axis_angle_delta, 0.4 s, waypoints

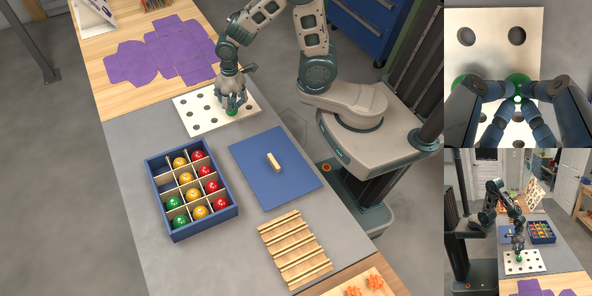R 416 -260 70, 0 0 -100, 66 75 0, 18, tips 0 -19 158, 18 0 158, 0 18 157, -19 0 157. Base. Camera 662 509 931, -14 -56 -82, -94 33 -7

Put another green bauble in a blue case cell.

position: 0.0 0.0 0.0; gripper: 0.0; thumb: 0.0 0.6 0.0; index: -0.7 0.0 0.0; middle: 0.0 -0.5 -0.1; ring: 0.5 0.0 -0.1
base: 0.0 0.0 0.0
